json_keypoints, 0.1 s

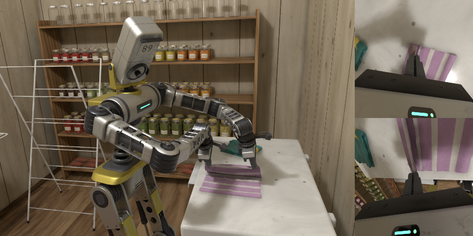R 341 129 934, -4 46 -89, 16 -87 -46, 2. L 534 165 937, 16 33 -93, 18 -94 -30, 2. Base. Camera 770 -1038 1535, -42 86 -30, 90 43 -4
{"right": {"points": [345.7, 73.6, 1040.1, 339.4, 138.3, 938.6, 343.0, 119.1, 928.6]}, "left": {"points": [514.5, 125.2, 1048.2, 535.8, 154.0, 933.1, 531.7, 175.1, 939.9]}, "base": [0.0, 0.0, 0.000]}

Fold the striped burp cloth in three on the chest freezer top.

{"right": {"points": [352.3, 48.8, 1030.7, 343.2, 119.5, 933.4, 347.1, 99.1, 921.2]}, "left": {"points": [516.7, 99.1, 1038.7, 539.7, 134.8, 925.8, 535.4, 156.9, 934.5]}}
